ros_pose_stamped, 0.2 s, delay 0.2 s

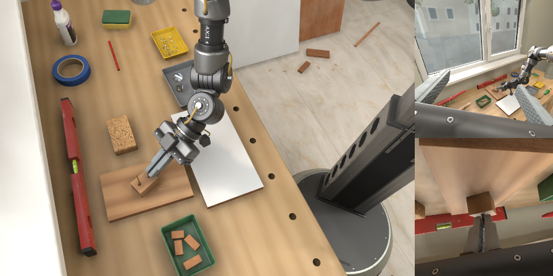R 385 -651 948, 74 -37 -57, 45 90 0, 5. L 382 25 1453, 18 -98 -7, -95 -16 -27, 110. Camera 656 -409 1710, -47 -17 -86, -40 92 3
right_pose: {position: {x: 0.3852, y: -0.6506, z: 0.9483}, orientation: {x: 0.202, y: 0.863, z: -0.107, w: 0.451}}
right_gripper: {position: 0.0047}
left_pose: {position: {x: 0.3820, y: 0.0247, z: 1.4534}, orientation: {x: 0.493, y: -0.541, z: 0.580, w: 0.358}}
left_gripper: {position: 0.1100}

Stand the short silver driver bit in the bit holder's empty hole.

right_pose: {position: {x: 0.3854, y: -0.6508, z: 0.9480}, orientation: {x: 0.202, y: 0.863, z: -0.107, w: 0.451}}
right_gripper: {position: 0.0147}
left_pose: {position: {x: 0.3820, y: 0.0248, z: 1.4534}, orientation: {x: 0.493, y: -0.541, z: 0.580, w: 0.358}}
